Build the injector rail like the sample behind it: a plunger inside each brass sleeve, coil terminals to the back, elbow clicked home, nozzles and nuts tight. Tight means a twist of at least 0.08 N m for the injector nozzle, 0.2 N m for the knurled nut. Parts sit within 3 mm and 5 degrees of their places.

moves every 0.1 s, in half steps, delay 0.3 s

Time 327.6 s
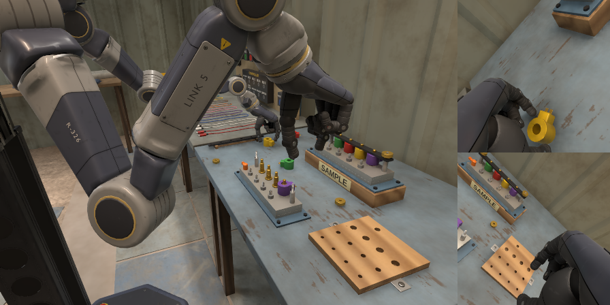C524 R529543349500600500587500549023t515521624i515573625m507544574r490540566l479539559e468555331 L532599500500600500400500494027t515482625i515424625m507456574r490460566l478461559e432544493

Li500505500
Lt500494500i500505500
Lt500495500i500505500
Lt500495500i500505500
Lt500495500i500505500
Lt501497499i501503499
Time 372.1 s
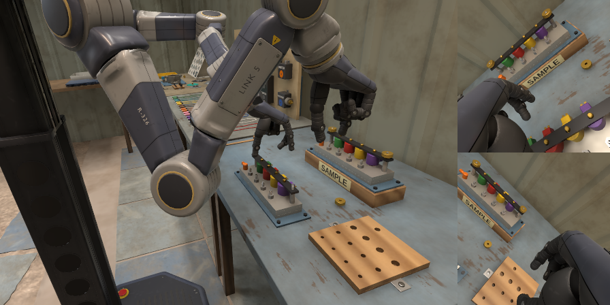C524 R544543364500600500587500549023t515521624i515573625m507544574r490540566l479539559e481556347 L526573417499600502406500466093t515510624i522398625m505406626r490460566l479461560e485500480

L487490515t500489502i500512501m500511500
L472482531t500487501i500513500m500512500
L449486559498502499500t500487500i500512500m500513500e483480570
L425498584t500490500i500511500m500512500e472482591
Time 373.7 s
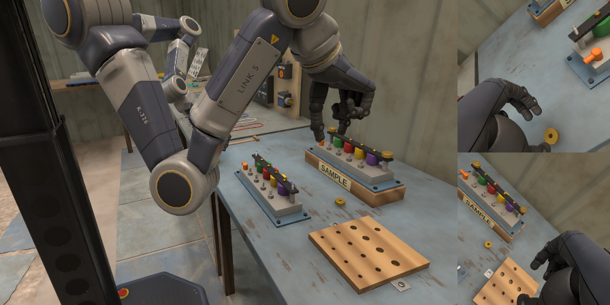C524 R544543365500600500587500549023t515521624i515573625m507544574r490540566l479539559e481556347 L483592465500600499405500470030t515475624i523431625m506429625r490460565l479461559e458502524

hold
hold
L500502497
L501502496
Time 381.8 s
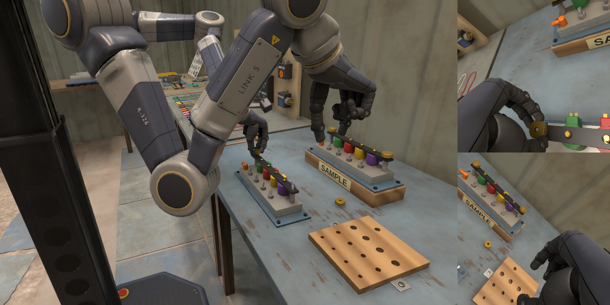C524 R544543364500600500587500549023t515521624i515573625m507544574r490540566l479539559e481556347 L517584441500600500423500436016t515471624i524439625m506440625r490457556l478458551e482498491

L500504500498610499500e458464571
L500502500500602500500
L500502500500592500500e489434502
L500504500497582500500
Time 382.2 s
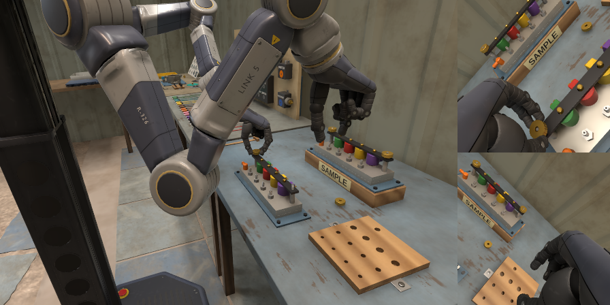C524 R544543365500600500587500549023t515521624i515573625m507544574r490540566l479539559e481556347 L517585441500600500401500516016t515471624i524439625m506440625r490457556l478458551e475487507

L500502500497566500500
L503502500498552499500
L503502500500546500500e511478468
L501502498500546500500
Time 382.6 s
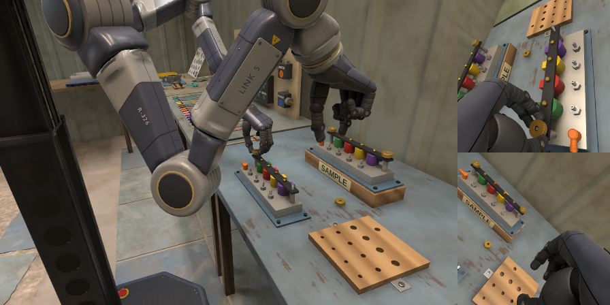C524 R544543364500600500587500549023t515521624i515573625m507544574r490540566l479539559e481556347 L516584441500600500429500570016t516470624i524439626m506440625r490457556l478458551e474475504

L502502497500562500500e507516498
L501502496498590499500e507546510
L500502497500608500500e510578513
L500502497500614500500e514594498
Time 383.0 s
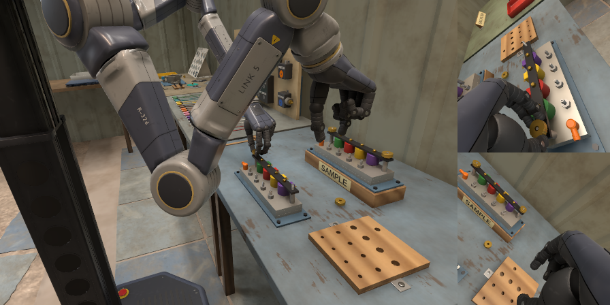C524 R544543365500600500587500549023t515521624i515573625m507544574r490540566l479539559e481556347 L516584441500600500462500593016t516471625i524439626m506440625r490457556l478458551e476474500

Re507496498 L501502498500614500500e522594467
L500502500501614498500t499485496m501504499
L500502500500588500500
L501502498500542500500
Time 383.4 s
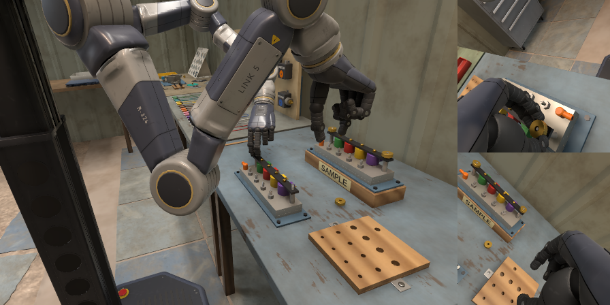C524 R544543365500600500587500549023t515521624i515573625m507544574r490540566l479539559e480556347 L516584441500600500544500590016t516470624i524439626m506440625r490457556l478458551e479492499

L501502498500512500500
L500502500
hold
L500502500500498500500t501493498i499505498m500503499
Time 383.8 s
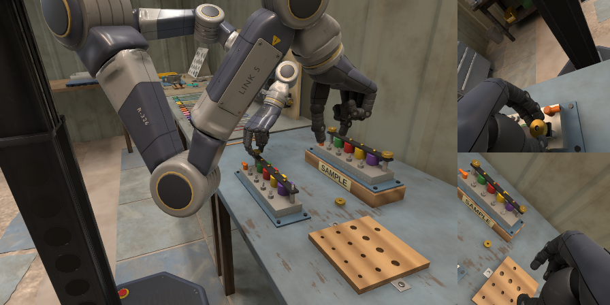C524 R544543364500600500587500549023t515521624i515573625m507544574r490540566l479539559e481556347 L516584441500600500576500565016t515470624i524438626m507439625r490457556l478458551e483496489

L500500497500496500500t501500500i500499500m500501500
L498498499501494498500t501502500i500498500m500499500
L500498500500492497500t500503500i500497500m500497500
L500500500498468499500t500503500i500497500m500496500
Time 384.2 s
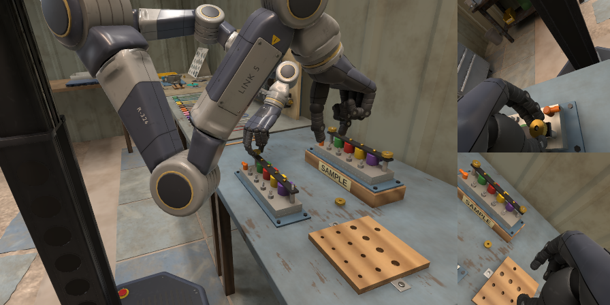C524 R544543364500600500587500549023t515521624i515573625m507544574r490540566l479539559e481556347 L516584441499600500575500566018t515471624i524438626m507438626r490457556l478458551e483496489

L498502499500432500500t500504500i500494500m500494500r500501502l500501501
L497502500500404500500m500495500r500500504l501503503
L497500500500390500500t500501500i499497500r500501503l500501504
L497498500498386499500r500502506l500501503
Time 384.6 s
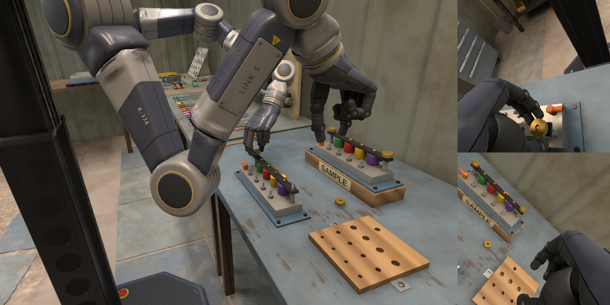C524 R544543364500600500587500549023t515521624i515573625m507544574r490540566l479539559e481556347 L517584441500600501555499583025t515474625i524433626m507434626r490457556l478458551e480494496

L497500498498386499500r500502505l501501506
L497500498498404499500i500501500r500500504
L500500497500436500500r500500502
L501502498500460500500r500500502
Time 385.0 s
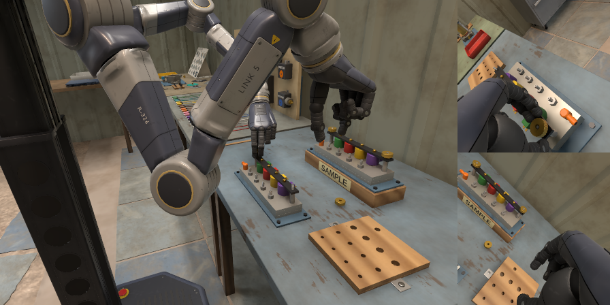C524 R544543365500600500587500549023t515521624i515573625m507544574r490540566l479539559e481556347 L516584442500600500475500597030t515475625i523430626m507431626r490460563l478460555e473483509

L500502497500470500500
L498502499501472498500
L498500499501472498500
L500500497498470499500e506478475
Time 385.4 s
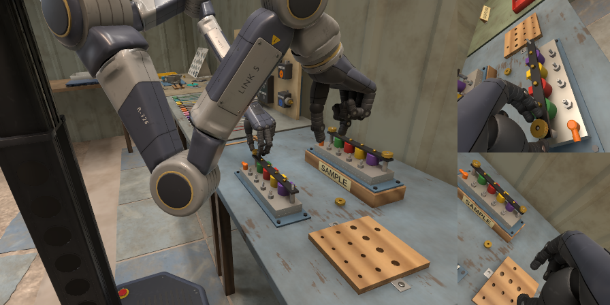C524 R544543364500600500587500549023t515521624i515573625m507544574r490540566l479539559e481556347 L516584441499600500441500581029t515475625i524431626m507431626r490460565l479461559e474475504

L500500497498466499500e504486481
L498502499500440500500e508492479
L501502498500410500500e512514484
L497504500502394501500e519532477
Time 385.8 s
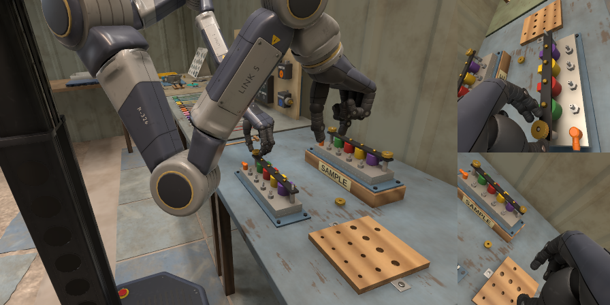C524 R544543364500600500587500549023t515521624i515573625m507544574r490540566l479539559e481556347 L517584441500600499424501565029t515475625i524431626m507431626r490460566l479461559e476471498

L494504501502390501500e524548471
L497502498502388501500e525570473
L497502498502386501500e523586469
L497502498500384500500e521572451
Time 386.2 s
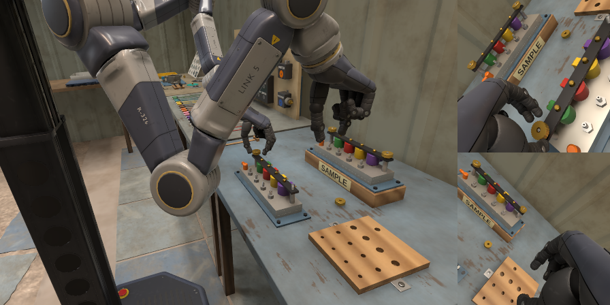C524 R544543365500600500587500549023t515521624i515573625m507544574r490540566l479539559e481556347 L517584442500600500400500496030t515475625i524431626m507431626r490460566l479461559e480477494

L500502497500384500500
L500502497500384500500e514552438
L498502499500384500500e510540440
L498502499501386498500e506532445
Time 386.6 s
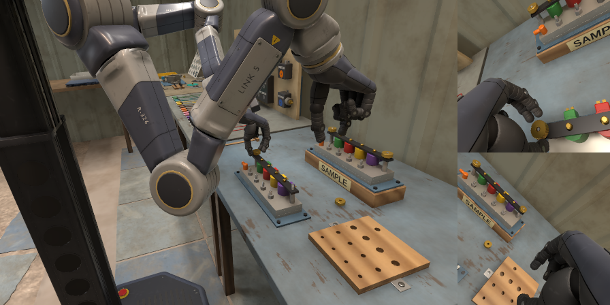C524 R544543365500600500587500549023t515521624i515573625m507544574r490540566l479539559e481556347 L517584442500600500438500422030t515475625i524431626m507431626r490460566l479461559e484493485

L498502499501388498500
L498502499500420500500e499524474
L497502500499466502500
L499500502500494500500
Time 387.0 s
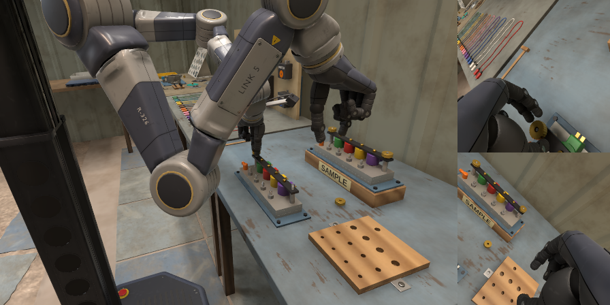C524 R544543364500600500587500549023t515521624i515573625m507544574r490540566l479539559e481556347 L517584441500600500519500402030t515475625i524431626m507431626r490460566l479461559e485502473

hold
Lt500498500i500504500m499503500
Lt500494500i500507500m499506500
hold
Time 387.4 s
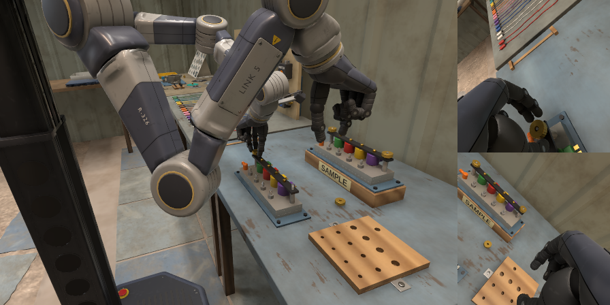C524 R544543364500600500587500549023t515521624i515573625m507544574r490540566l479539559e481556347 L516584441500600500534500406030t515475625i524431626m507431626r490460566l479461559e485504472

Lt500495500i500507500m500506500
Lt500500499i500507499m500506499
Lt500498499i500503499m500502499
Lt501492498i499504498m500503498
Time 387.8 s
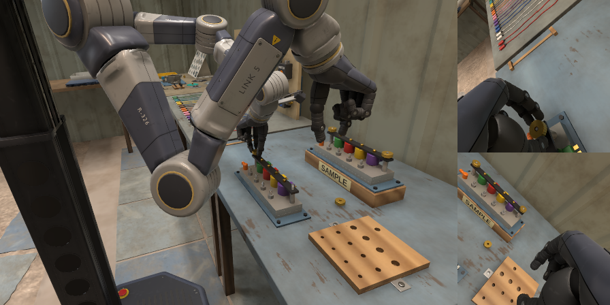C524 R544543364500600500587500549023t515521624i515573625m507544574r490540566l479539559e481556347 L517584441500600500534500406019t515471625i524438626m506436626r490460566l479461559e485503472

Lt502486496i499505498m500505497r500500497l500500498
Lt502483496i499507498m500507497l501500497
L498500499500534500500r500500497
L498500499500582500500r500500497l501499497e502466524
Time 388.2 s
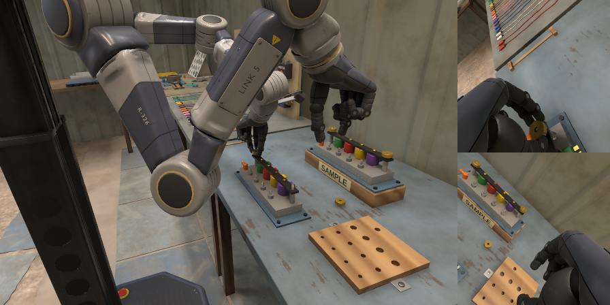C524 R544543365500600500587500549023t515521624i515573625m507544574r490540566l479539559e481556347 L517584441500600500533500406017t515471624i524440625m506437625r490460565l479461559e485503472

L499500502498608499500t501486496i498508497r500500497
L499500502498614499500l500500498e497452548
L499500502501614498500r500500497l500500498e494448552
L499502502501614498500e487446558
